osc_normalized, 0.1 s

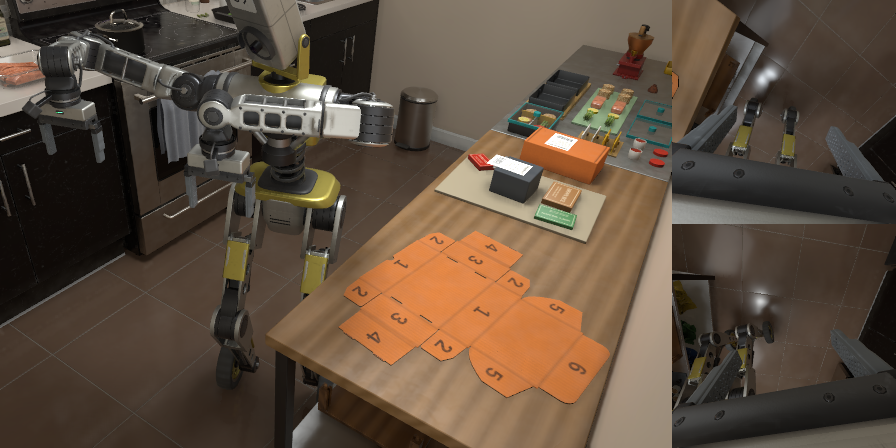R 301 -403 1064, 0 0 -100, 0 -100 0, 110. L 403 -15 1058, 0 0 -100, 0 -100 0, 110. Base. Camera 1324 370 1684, -82 -13 -56, -20 98 7

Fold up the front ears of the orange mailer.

[0.000, 0.000, 0.000, 0.000, 0.000, 0.000, -1.00, 0.000, 0.000, 0.000, 0.000, 0.000, 0.000, -1.00, -0.001, 0.000, 0.060]
